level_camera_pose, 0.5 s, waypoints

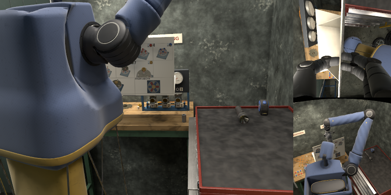R -76 125 1372, -2 99 -11, -15 -11 -98, 0, tips 0 -16 159, 15 5 160, -15 5 160. Base. Camera 579, -2 30 95, 100 7 0
R481531593498599489485489402000t500500500i500500500m500500500 B500500500

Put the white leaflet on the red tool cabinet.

R481505593498599489485489402000t500507496i500494497m500494497
